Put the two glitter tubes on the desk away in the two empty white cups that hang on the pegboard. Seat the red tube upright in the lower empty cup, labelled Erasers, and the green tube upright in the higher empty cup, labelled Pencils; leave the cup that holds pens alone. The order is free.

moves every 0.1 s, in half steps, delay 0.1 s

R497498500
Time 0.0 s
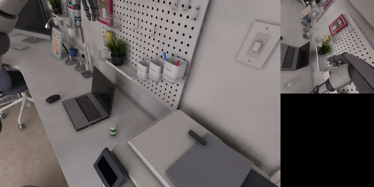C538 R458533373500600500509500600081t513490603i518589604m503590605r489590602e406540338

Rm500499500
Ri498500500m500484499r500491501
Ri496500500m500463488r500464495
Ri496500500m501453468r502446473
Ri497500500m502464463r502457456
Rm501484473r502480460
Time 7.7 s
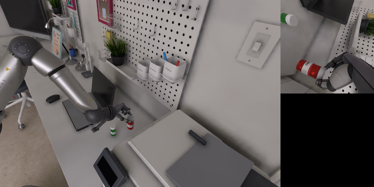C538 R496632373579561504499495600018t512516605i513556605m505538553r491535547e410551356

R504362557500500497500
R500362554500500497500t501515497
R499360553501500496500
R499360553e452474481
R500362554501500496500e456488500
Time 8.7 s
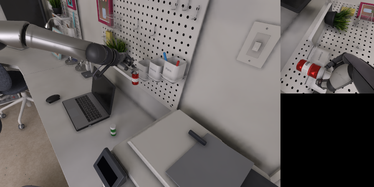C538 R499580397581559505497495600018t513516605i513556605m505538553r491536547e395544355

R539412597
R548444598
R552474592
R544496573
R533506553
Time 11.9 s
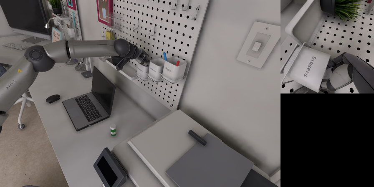C538 R515590422578563505497495600020t512515605i512558606m505538553r491536547e416565366

Rt500497500i500502500
Rt500497500i500504500
Rt500496500i500504500
R498496499
R498494499
R497486498t500499500
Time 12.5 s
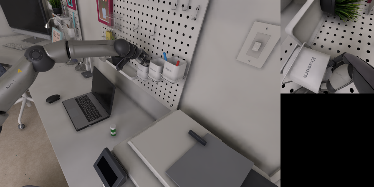C538 R515590422578563505497495600026t512511605i512562606m505538553r491536547e416565366

R494472498
R485460494
R471454489t500501500i500502500m500500501r500499501
R465460487t500503500m500499505r500499504
R473470490m500498506
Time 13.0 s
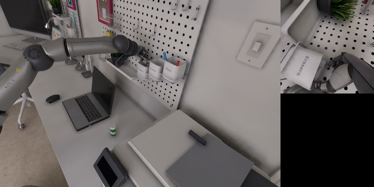C538 R513585421578563505497495600027t512511605i512563606m505538553r491536547e413562366

Rt500503500m500499506r500499505
Rm500500505r500499504
Rr500499504
hold
Rr500500502
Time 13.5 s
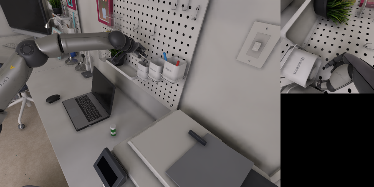C538 R511582420578563505497495600024t513514605i512564606m505536562r491534554e411561366

Rm500500501r500500501
hold
R496498499
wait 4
R488498486502494501500t500493500i500507500
R475498473502488504500t500487500i500513500e487462471
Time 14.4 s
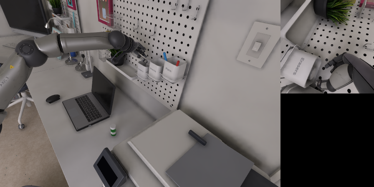C538 R511582420578563505497495600024t513514605i512565606m505536562r491534555e411560365

R456500449505476506500e477438449
R438504429507468507500i500507499e472424429
R421514411509458509500
R408526402510454510500
R398542398512452511500e471440420
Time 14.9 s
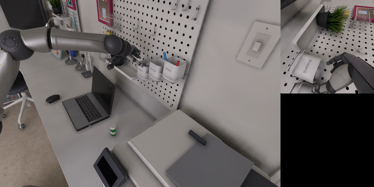C538 R501584409572565522479491597043t513501605i512577605m505536563r491534555e406546352

R396556401513456509500e468460452
R398574409513462507500e467482491
R402588420513470502500e476500517
R413604433513478499500e489506522
R421618446512488497500
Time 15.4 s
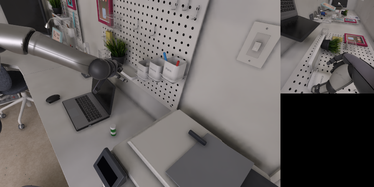C538 R481597392561565545455481587044t513501605i512578605m505536563r491534555e400541348

R431630458512496494500
R439640471510504493500
R447646482507510490500
R455650487504516491500
R464652492499522492500
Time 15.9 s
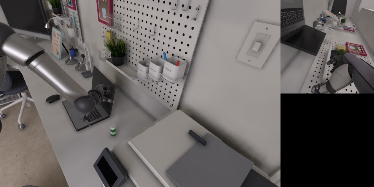C538 R469623386563559550454477585044t513501605i512578605m505536563r491534555e407546351

R475652494493526493500
R490652497487530493500
R502650501482534497500
R514634505480536498500
R520614507477536501500
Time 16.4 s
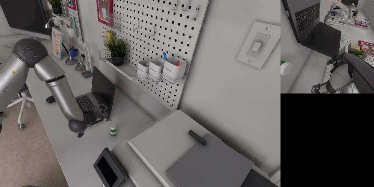C538 R467653385574558534469484594044t513501605i512578605m505536563r491534555e420562360

R521584505480530500500
R517558504484522501500
R510532503
R504516501494506501500
R502504501
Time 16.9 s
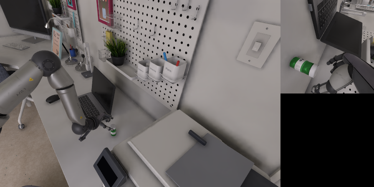C538 R471667385578561515486494599044t513501605i512578605m505536563r491534555e421569365

hold
hold
hold
R498514499t500503500i500495500
R498528499t500511500i500487500
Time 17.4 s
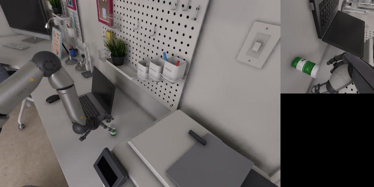C538 R471668385578561514486495599043t513501605i512577605m505536563r491534555e421570365

R498530499t500511500i500487500
Rt500510500i500487500
Rt500508500i500490500
Rt500508500i500495500
Rt500508500i500496500
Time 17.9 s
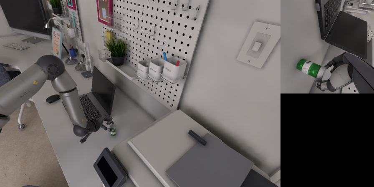C538 R471672385578561514486495599020t512515605i512560605m505536563r491534555e423573366

Rt501500499i501496499
Rt501504499i502489498m500500498r500500498
Rt501510498i502484496m500500497
Rt501512498i502487497r500500497
R500496500t501516497i501487497m500500497
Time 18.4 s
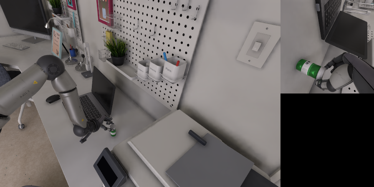C538 R471672385578561514486495599019t513515605i513556605m506536560r491534553e423573366

R508484506m500500497r500500498
R515466513r500500498
R528436523501502498500i502486496m500500497r500500498e481452482
R539410528
R546386528501504496500m500500497r500501498
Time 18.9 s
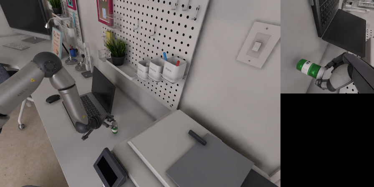C538 R475664388578561514487495599018t513516605i512557605m506537556r491534550e420567364

R549368528
R550358523501504496500
R546352518501504496500m500501499r500501498
R545350513501504496500
R543348509502504494500
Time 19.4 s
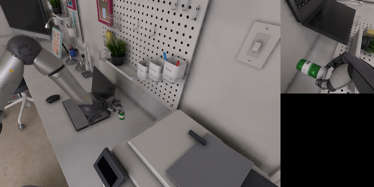C538 R485638393580559512488495599018t513516605i512556605m506537553r491536548e411551355

R539346504500504493500
R539346501500504493500e454450450
R537344497499506494500e449460468
R535346496501506496500e446472486
R535346496501506496500e448482500
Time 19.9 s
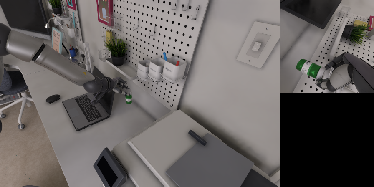C538 R493608393582557510491495599019t513516605i512556605m506537553r491536547e402541346

R535346496502506494500e453496518
R537346497500504493500e464502526
R539348501499504494500e483506524
R544352504499504494500e503510520
R553356508501506496500
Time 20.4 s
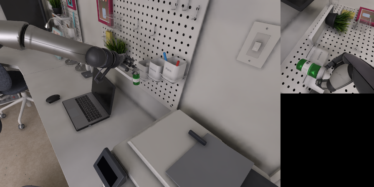C538 R501579393584553509493495600019t513516605i512556605m506537553r491536547e396541349

R567366516502506494500
R577380526502506494500
R586414537
R586448544501504496500
R575480544
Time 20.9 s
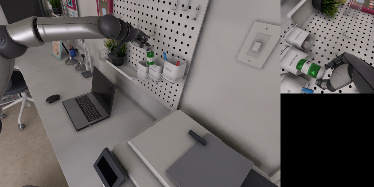C538 R516558398586551506496495600019t513516605i512556605m506537553r491536547e411550353

R556500535
R531506522
hold
R502498504
hold
